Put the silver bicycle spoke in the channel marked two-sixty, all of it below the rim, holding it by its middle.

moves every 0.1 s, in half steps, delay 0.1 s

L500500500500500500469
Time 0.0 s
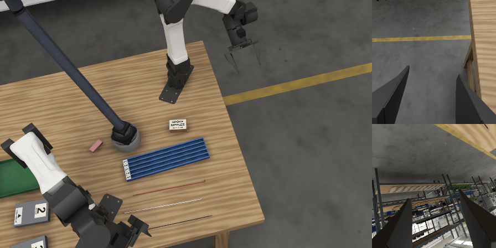C559 R454736293569568473548486587075 L535745447534561429407534485075

L495500492502508496500
L483500477505520490500
L467500452512540478500
L449502426516562466500
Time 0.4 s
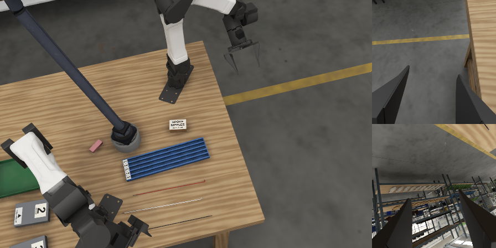C559 R454736293569568473548486587075 L533745443530562427408539495073

L434502407519580455500
L423504397518590451500
L420504392516596447500
L416504390511600446500
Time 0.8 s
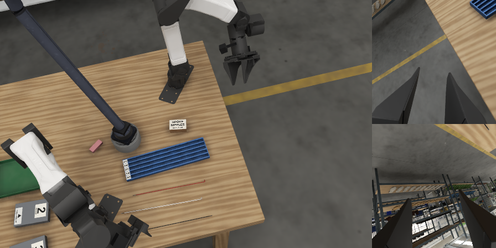C559 R454736293569568473548486587075 L523746429514563424427558536044

L416506390508600445500
L417506391503600444500
L420506392497600443500
L421506394493600443500
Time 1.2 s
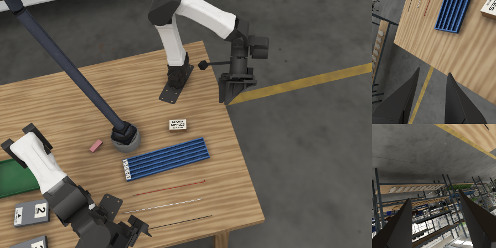C559 R454736293569568473548486587075 L510747410489566425480572566044

L421508394490600443500
L422512395487600446500
L422514395484602449500
L420514396479602452500
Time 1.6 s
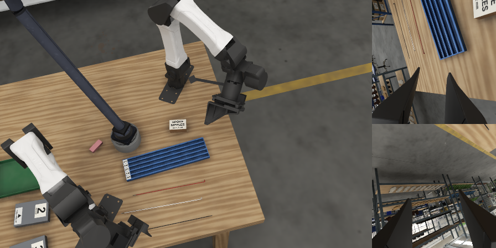C559 R454736293569568473548486587075 L497748392469568434542572555044

L420514396475602452500
L419516395471604454500
L421520394468604456500
L420524396467604459500
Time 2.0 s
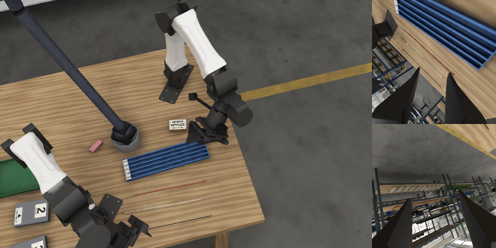C559 R454736293569568473548486587075 L484751374452570447581559505044

L422528398465602463500
L420534396463604467500
L420538396459604469500
L424542399459606472500
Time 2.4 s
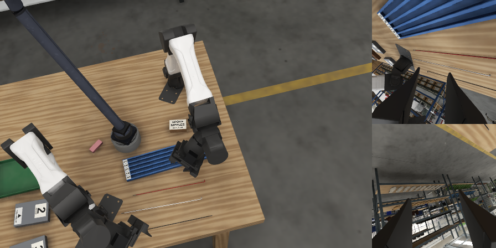C559 R454736293569568473548486587075 L469756354440573467572532438044

L429544410459600476500
L439546422462590481500
L452544443470572486500
L465538460479554489500
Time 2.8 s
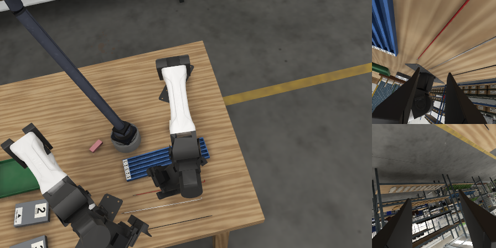C559 R454736293569568473548486587075 L460762341435574482535508407044

L479526478489534493500
L491516489495518496500
hold
hold
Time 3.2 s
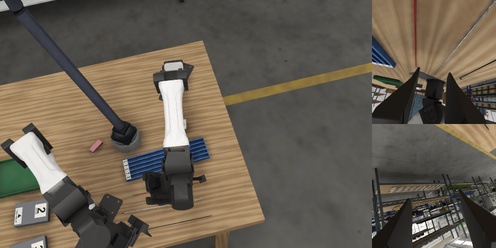C559 R454736293569568473548486587075 L457766337435576489517500401044

L496504498500502500472
L500510493497502499500
L500516486496504500500
L497526481493506500500
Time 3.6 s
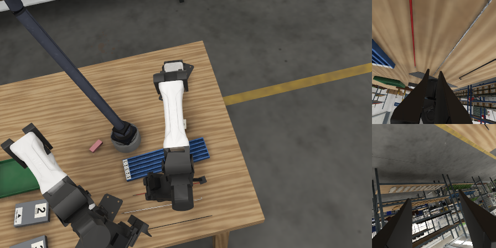C559 R454736293569568473548486587075 L457766336435575489516499401016

L495536477493506500500
L500534481
L500526488496502500500
L498518494
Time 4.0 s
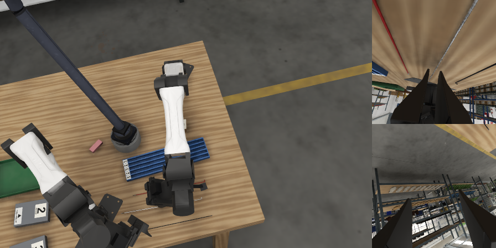C559 R454736293569568473548486587075 L457771333435575488514496401016

L496518498
L497516502
L499516503
hold
hold
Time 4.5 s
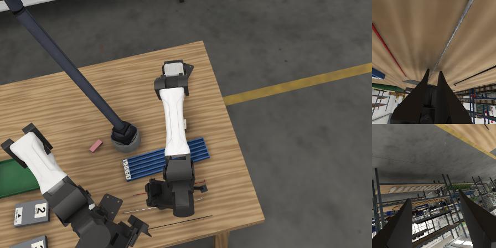C559 R454736293569568473548486587075 L457772332435575487514494401016

L495514503503502501484
hold
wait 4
L500500500498500501500
L500484507498498501500
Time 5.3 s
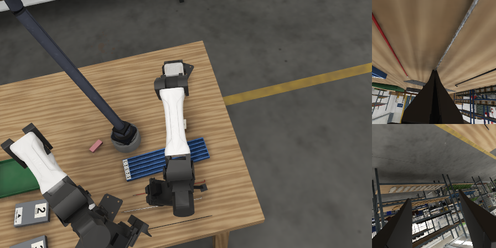C559 R454736293569568473548486587075 L457772333435575488514496401000

L500464533498498501500
L504444559498496501500
L510438583496494500500
L514446597496492500500
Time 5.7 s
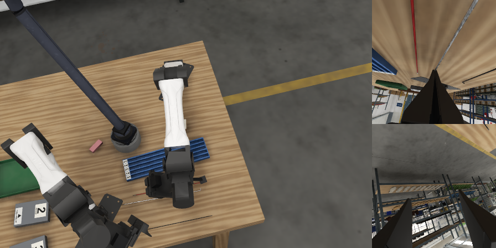C559 R454736293569568473548486587075 L457767340435575487515497401000

L517468610497490502500
L517488612499490503500
L516504608501492502500
L513512596501494502500
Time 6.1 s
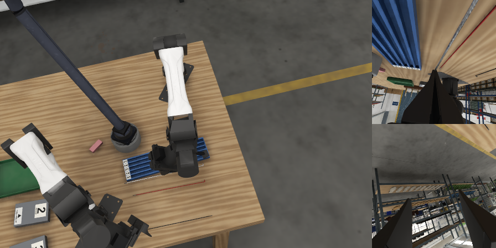C559 R454736293569568473548486587075 L460762357436575482520494402000

L510514572498494501500
L507514548498496501500
L503508524
L502504511
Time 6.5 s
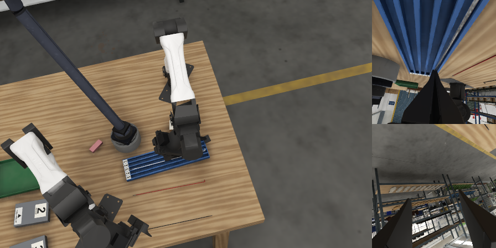C559 R454736293569568473548486587075 L462765369436575481523495403000

hold
hold
L500506500500500500500
L499516503502500499500
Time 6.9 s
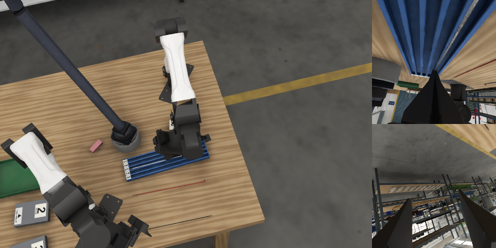C559 R454736293569568473548486587075 L462765370436575481523495403000

L501522502502498499500
L501524502
L501520502
hold
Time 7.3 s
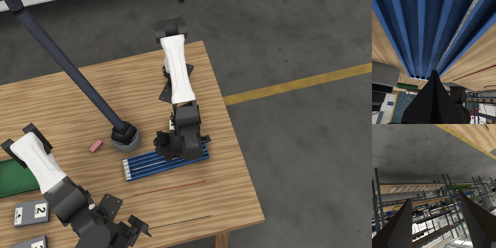C559 R454736293569568473548486587075 L462768370437575481524495403000

L501506502502500499500
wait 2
L498508501
L497512502
L498514501
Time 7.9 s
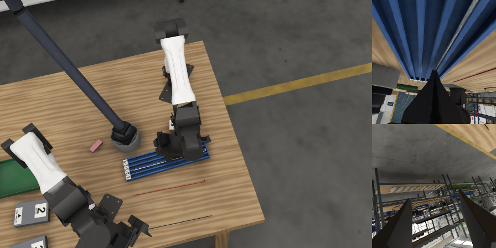C559 R454736293569568473548486587075 L462769370437575481524496403000

L498514501
L498512501
hold
hold
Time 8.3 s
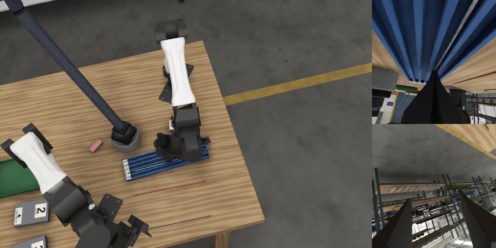C559 R454736293569568473548486587075 L462770370437575481524496403000

hold
L498506501502502499510
L498506501502502499506
L500498500500500500500
L502486499
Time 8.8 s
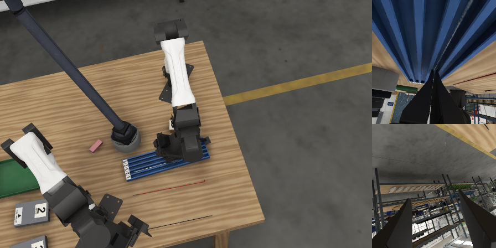C559 R454736293569568473548486587075 L461770370437575481523496403003

L502470499
L499454498
L498454497
L501468497
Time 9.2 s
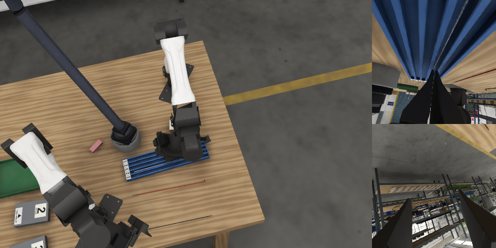C559 R454736293569568473548486587075 L462767370436575482523496403003

hold
hold
hold
L502478499498500501540
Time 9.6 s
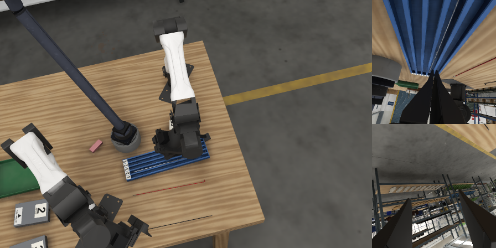C559 R454736293569568473548486587075 L462764370437575482524496403003

L504458500498500501540
L513432501497500499540
L524416504499500498526
L533410507
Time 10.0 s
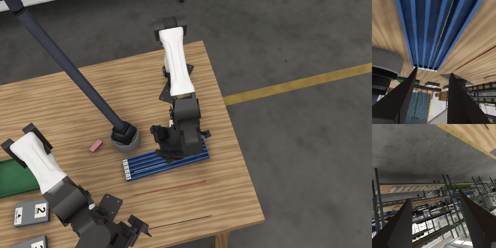C559 R454736293569568473548486587075 L463757370437575481524496403060

L538418511
L534436512
L528452511
L518470505
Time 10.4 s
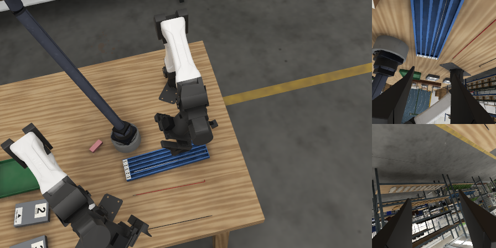C559 R454736293569568473548486587075 L469745372437575482524496403060

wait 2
L502494499
hold
L503496498498498501500
hold
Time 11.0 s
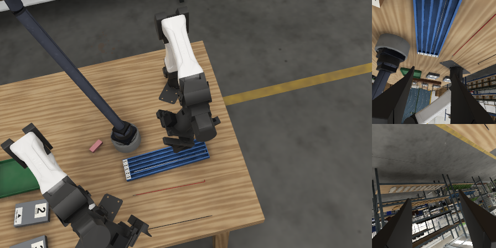C559 R454736293569568473548486587075 L470742373437575481524496403060

hold
hold
hold
hold
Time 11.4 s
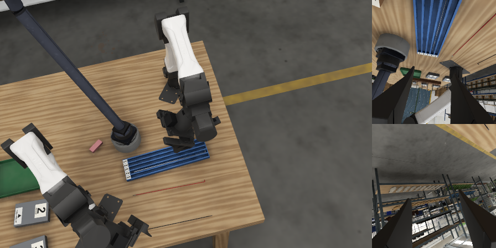C559 R454736293569568473548486587075 L470742373437575481524496403060

hold
hold
hold
hold
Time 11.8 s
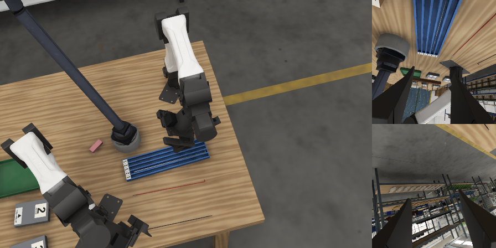C559 R454736293569568473548486587075 L470742373437575481524496403060

done
